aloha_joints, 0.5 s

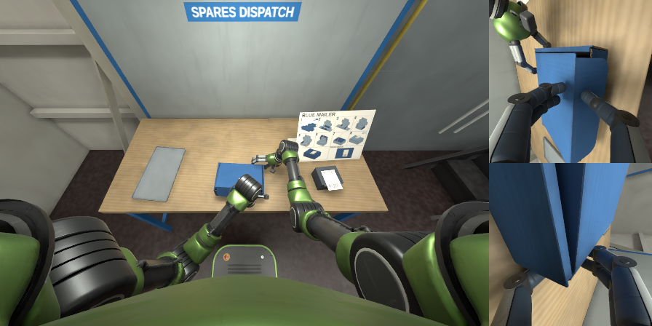R joints -1 20 68 18 -86 -84, 602 -63 852, 9 84 -53, 6 52 85, 27, tips 0 -22 145, 12 22 147, -12 21 147. L joints -43 -4 116 0 -111 35, 424 -29 919, 64 -10 -76, -75 11 -65, 26, tips 0 25 145, 12 -15 144, -12 -22 146. Torso joints 677. Base. Head 0 58. Camera 103 -1 1668, 53 0 -85, 0 -100 0
[-0.753, -0.067, 2.021, -0.003, -1.944, 0.607, 0.21, 0.000, 0.025, 0.145, 0.012, -0.015, 0.144, -0.012, -0.022, 0.146, -0.014, 0.347, 1.194, 0.315, -1.505, -1.462, 0.21, 0.000, -0.022, 0.145, 0.012, 0.022, 0.147, -0.012, 0.021, 0.147, 0.677, 0.000, 0.000, 0.000, 0.001, 1.011]

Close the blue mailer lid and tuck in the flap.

[-0.776, -0.112, 2.008, -0.017, -1.872, 0.629, 0.46, 0.000, 0.040, 0.145, 0.012, -0.036, 0.147, -0.012, -0.036, 0.146, -0.015, 0.339, 1.203, 0.315, -1.506, -1.466, 0.22, 0.000, -0.022, 0.145, 0.012, 0.024, 0.148, -0.012, 0.021, 0.147, 0.677, 0.000, 0.000, 0.000, 0.002, 1.012]
